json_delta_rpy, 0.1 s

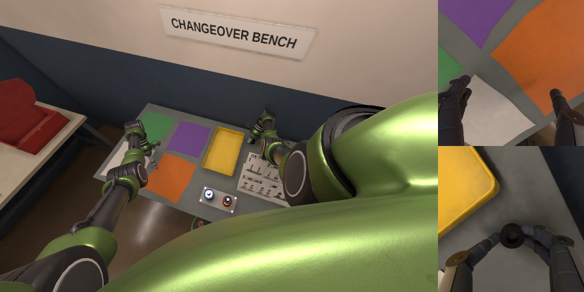R 498 -451 25, 1 -1 -100, 34 -94 1, 33, tips 0 -25 145, 12 25 146, -12 25 146. L 599 219 98, 0 0 -100, -100 0 0, 126, tips 0 75 145, 12 -74 147, -12 -74 147. Base. Head -22 62. Camera 96 -26 956, 43 -17 -89, -37 -93 0

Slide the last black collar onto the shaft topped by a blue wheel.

{"right": {"position": {"x": 4.8, "y": 1.9, "z": 12.2}, "rotation": {"roll": -0.2, "pitch": -0.4, "yaw": -0.6}, "grip": 0.14}}
